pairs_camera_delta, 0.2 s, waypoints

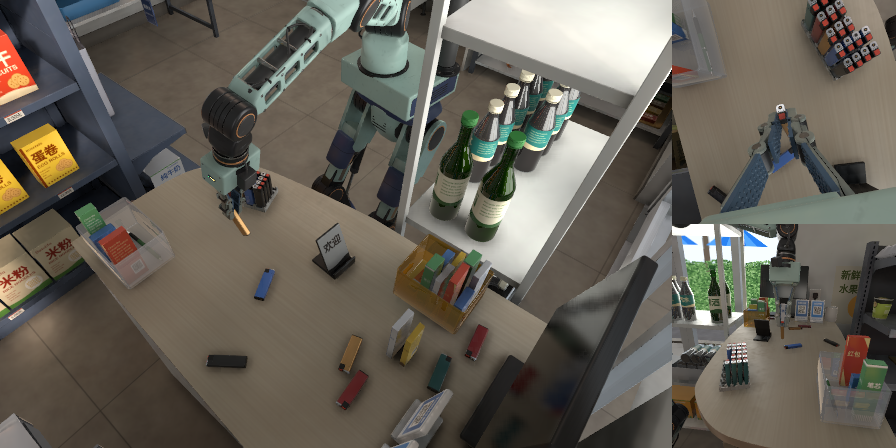R -222 -35 955, -18 51 84, 61 -61 50, 11. Base. Camera 866, 0 -63 -77

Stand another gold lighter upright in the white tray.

position x=-40 y=-30 z=+37 rotation rx=+8.0 ry=-8.1 rz=+6.7 grip=-11 | base forward=+0 left=+0 turn_left=+0.0
